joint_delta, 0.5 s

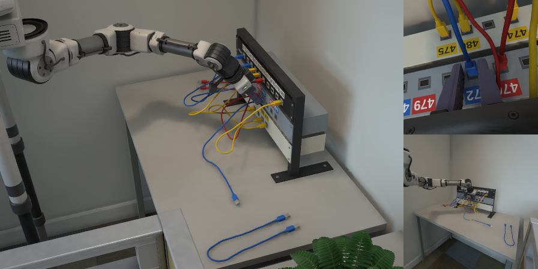R joints -41 79 88 93 -50 -71 -55, 908 -61 168, 58 -1 -82, 3 100 1, 18. Torso joints 680. Base. Camera 298 -1448 1111, 23 78 -58, 95 -31 -4

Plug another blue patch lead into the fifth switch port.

R477514480557475466500510
